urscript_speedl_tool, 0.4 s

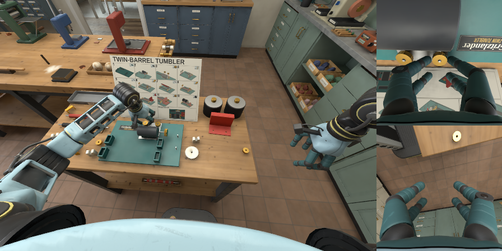R 362 407 178, 0 100 0, 28 0 96, 52, tips 19 -34 131, 19 34 131, -19 34 131, -19 -34 131. L -216 543 429, 1 96 26, -100 0 5, 28, tips 19 22 131, 19 -22 131, -19 -22 131, -19 22 131. Base. Camera 582, 0 81 58, 100 0 0

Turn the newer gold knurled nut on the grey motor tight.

speedl(in_tool([0.000, 0.000, 0.000, 0.00, 0.00, 0.00]), a=5) # right
rq_move(135) # right
set_thumb([0.000, 0.000, 0.000]) # right
set_index([0.000, 0.000, 0.000]) # right
set_middle([0.000, 0.000, 0.000]) # right
set_ring([0.000, 0.000, 0.000]) # right
speedl(in_tool([0.004, 0.013, 0.000, -0.23, 0.00, -0.85]), a=5) # left
rq_move(186) # left
set_thumb([-0.001, 0.002, 0.001]) # left
set_index([0.000, -0.003, 0.000]) # left
set_middle([0.000, -0.003, 0.000]) # left
set_ring([0.000, 0.002, 0.000]) # left
set_base([0.000, 0.000, 0.000])
